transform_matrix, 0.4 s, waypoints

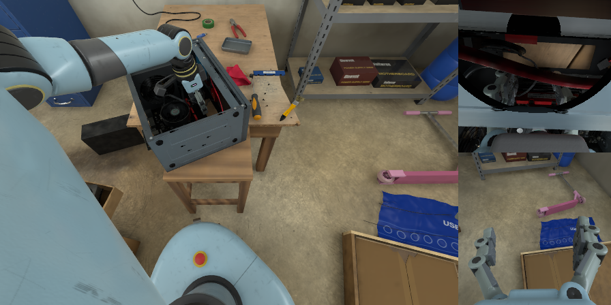R 526 -267 614, 83 21 -52, 36 -91 21, 104. L 400 450 492, 16 -6 -99, -32 -95 0, 50. Camera 127 47 979, 36 36 -86, 70 -71 0
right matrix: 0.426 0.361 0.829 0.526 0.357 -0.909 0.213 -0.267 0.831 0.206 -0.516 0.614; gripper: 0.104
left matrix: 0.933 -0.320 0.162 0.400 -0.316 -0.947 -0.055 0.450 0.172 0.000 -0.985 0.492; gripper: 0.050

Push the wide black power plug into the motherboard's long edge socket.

right matrix: 0.425 0.362 0.830 0.526 0.357 -0.909 0.213 -0.267 0.831 0.206 -0.516 0.614
left matrix: 0.937 -0.320 0.138 0.398 -0.317 -0.947 -0.047 0.451 0.146 0.000 -0.989 0.492; gripper: 0.045
